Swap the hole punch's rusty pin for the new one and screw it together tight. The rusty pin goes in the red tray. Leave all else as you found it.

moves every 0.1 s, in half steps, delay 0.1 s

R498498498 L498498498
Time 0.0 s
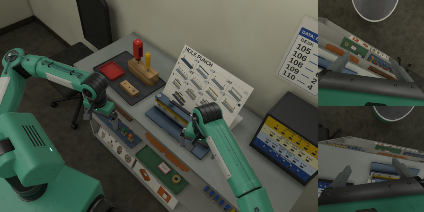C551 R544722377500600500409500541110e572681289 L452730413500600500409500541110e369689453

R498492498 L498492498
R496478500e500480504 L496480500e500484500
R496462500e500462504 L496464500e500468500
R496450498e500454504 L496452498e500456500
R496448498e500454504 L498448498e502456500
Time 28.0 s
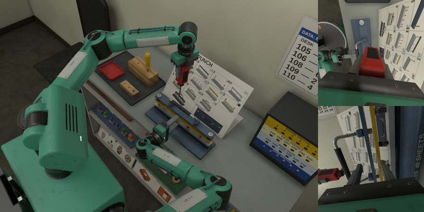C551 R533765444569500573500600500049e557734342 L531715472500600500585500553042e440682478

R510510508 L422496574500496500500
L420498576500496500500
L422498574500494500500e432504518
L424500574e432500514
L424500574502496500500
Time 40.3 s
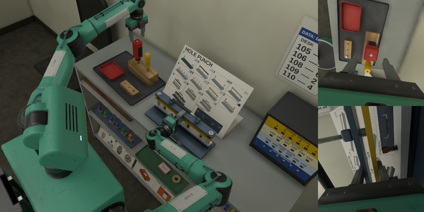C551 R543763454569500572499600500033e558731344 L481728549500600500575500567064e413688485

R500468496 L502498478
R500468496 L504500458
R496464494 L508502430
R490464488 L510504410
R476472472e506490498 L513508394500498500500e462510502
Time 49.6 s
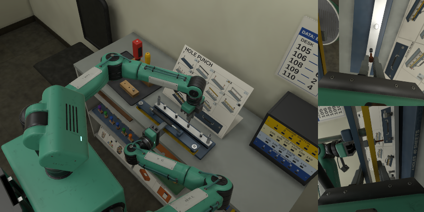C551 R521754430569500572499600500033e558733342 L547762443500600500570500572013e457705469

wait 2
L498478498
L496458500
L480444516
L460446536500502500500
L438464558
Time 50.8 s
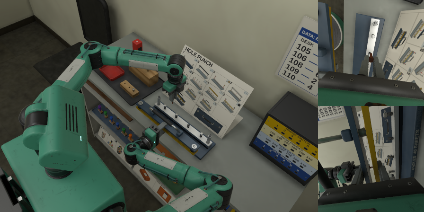C551 R521754431569500572499600500033e558733342 L522750467500600501571500570013e430700482

L420498578500502500500
L420496576e424494514
L420498576e426496510
L420500576500502500500e424500506
L422502576e428500504
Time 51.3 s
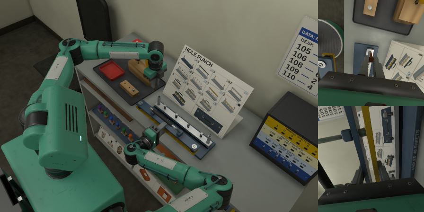C551 R521754431569500572499600500033e558732341 L501751489500600500572500569013e407699485

L422506576e432500500
L420508578e438500498
L420506576502502500500
L420512574
L422510576
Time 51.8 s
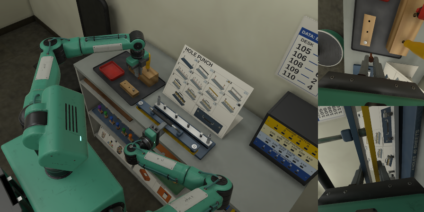C551 R521754431569500572499600500033e558733341 L481753508500600500573500568013e392699485

L420510578500502500500
L422510576
L422512574
L422512576e474496494
L420510576502502500500
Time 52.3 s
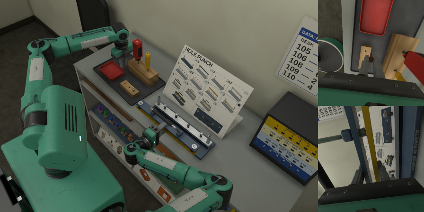C551 R521754431569500572499600500033e559733341 L458758531500600500574500568013e377700482

L422512574
L432526564
L446540552502502500500
L468544528
L488534508
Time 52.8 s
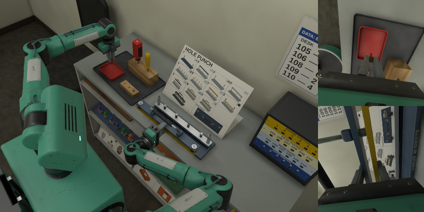C551 R521754431569500572499600500033e559733341 L441766547500600500575500566013e374701481

L498518498
hold
hold
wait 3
L502494496
hold
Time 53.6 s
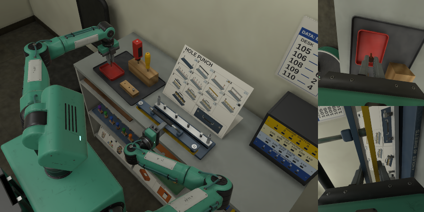C551 R521754431569500572499600500033e559733341 L441769547500600500575500566013e374702481

hold
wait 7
L500500496496500496500
L500504496490500492500
L498508498484500488500
L498510498480500482500
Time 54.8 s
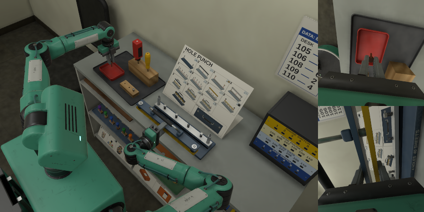C551 R521754431569500572499600500033e559733341 L442770547504600495575500566013e376703481

L498512498476500478500
L498514498476500478500
L498514498474500478500
L498514496474500478500e540518506
L496514496474500478500
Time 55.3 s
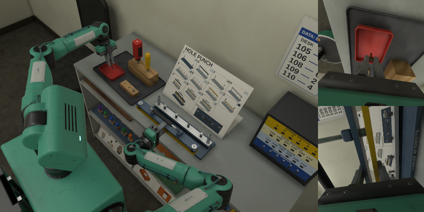C551 R521754431569500572499600500033e559733341 L441775547523593473575500566013e381708482

L498510498478500480500
L498510498480500482500
L498510498486500488500
L498516496494500494500
L498518494498500498500
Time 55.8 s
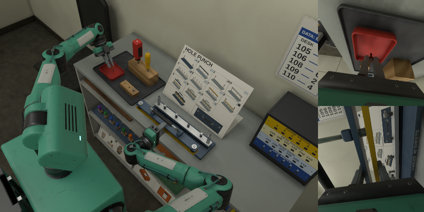C551 R521754431569500572499600500033e559733341 L441779547537582458575500566013e392714483

L498512494
hold
hold
L500498496500500500520
hold
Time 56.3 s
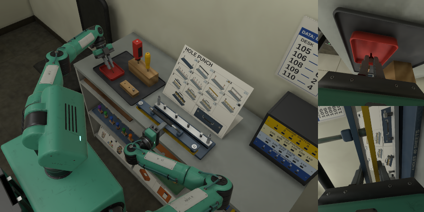C551 R521754430569500572499600500033e559733341 L441781547538582457575500566013e394715483

hold
hold
hold
hold
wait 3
L498494492
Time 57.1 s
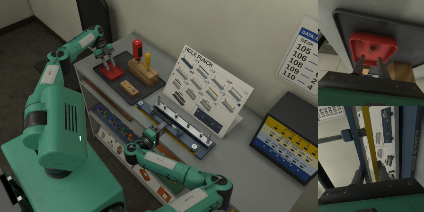C551 R521754431569500572499600500033e559733341 L441781547538582457575500566033e394715483

hold
L498496494
hold
hold
L500494494
L498480494
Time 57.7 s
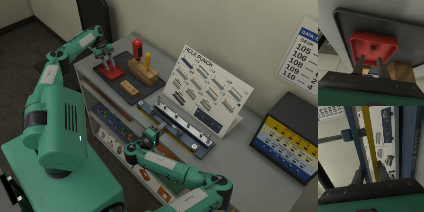C551 R521754431569500572499600500033e559733341 L441781547538582457575500566033e393715483

L500462494502500500500
L508448484504500504500
L520442468508500508500
L536458446514500512500
L550484428520500516500e444476490
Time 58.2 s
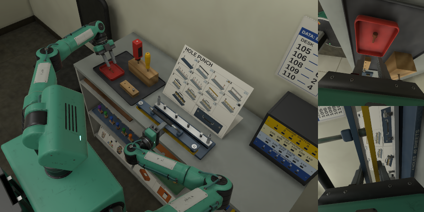C551 R521754431569500572499600500033e559733341 L444771543534585461575501566033e384710483

L556500420522500518500e460478492
L556500422522500518500
L558500424522500520500
L558498424522500520500
L558498424522500518500
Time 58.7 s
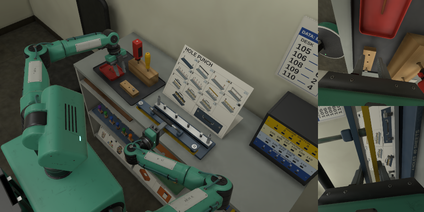C551 R521754431569500572499600500033e559733341 L461771522516597481575500567033e374704481

L556498424522500518500
L554498428520500518500e546496512
L546498438518500516500
L534498452514500512500
L520498466508500508500
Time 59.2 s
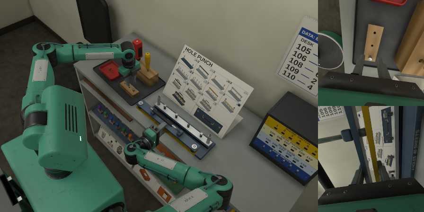C551 R521754431569500572499600500033e559733341 L474771506502600498575500566033e382704483

L508496484
hold
hold
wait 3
L498498498
hold
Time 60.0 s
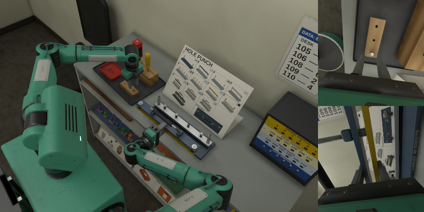C551 R521754431569500572499600500033e558733341 L476771503500600500575500567033e385704483

hold
hold
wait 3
L500508498
L502520498
L502528498
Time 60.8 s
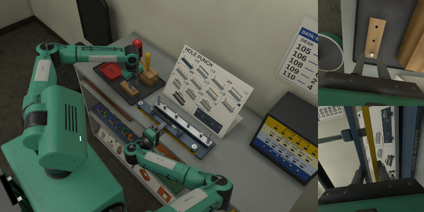C551 R521754431569500572499600500033e558733341 L476773504500600500575501567033e385704483

L502528498
L500524498
L500518496
L498508496
hold
